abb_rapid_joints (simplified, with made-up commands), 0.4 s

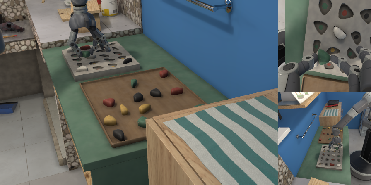R joints -21 51 -37 105 35 47 -23, 587 -73 92, 0 0 -100, 85 -53 0, 31, tips 0 -29 176, 30 94 177, 0 25 178, -30 94 176. Torso joints 887. Base. Camera -622 -1006 628, 78 44 -45, 46 -88 -5
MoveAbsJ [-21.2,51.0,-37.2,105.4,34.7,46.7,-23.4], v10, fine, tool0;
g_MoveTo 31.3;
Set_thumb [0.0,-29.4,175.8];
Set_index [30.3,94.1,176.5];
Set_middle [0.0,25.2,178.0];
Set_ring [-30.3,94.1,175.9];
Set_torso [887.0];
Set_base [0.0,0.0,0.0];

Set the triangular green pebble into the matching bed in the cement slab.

MoveAbsJ [-23.9,52.8,-31.6,99.9,29.0,45.8,-30.8], v200, fine, tool0;
g_MoveTo 16.6;
Set_thumb [0.0,-21.6,173.8];
Set_index [30.3,94.0,176.6];
Set_middle [0.0,13.4,174.8];
Set_ring [-30.3,94.2,175.8];
